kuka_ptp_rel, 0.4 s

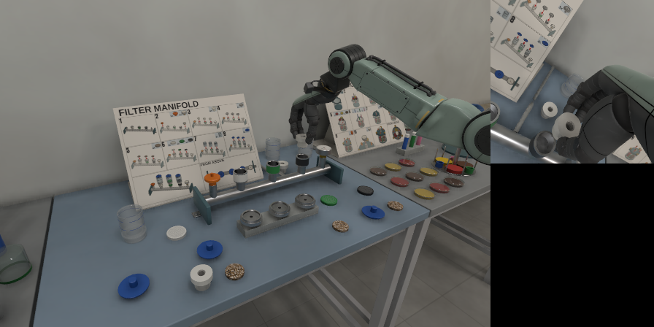R joints 14 12 101 -11 -77 16, 635 -157 167, 0 0 -100, 86 -52 1, 34, tips 20 28 148, 31 82 150, 8 81 150, -13 52 67. Torso joints 773. Camera 293 628 473, 53 -73 -43, -81 -58 0

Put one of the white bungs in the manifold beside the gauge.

PTP_REL {A1 -1.06, A2 -1.49, A3 2.72, A4 0.15, A5 -1.29, A6 -0.45}
GRIP(19.8)
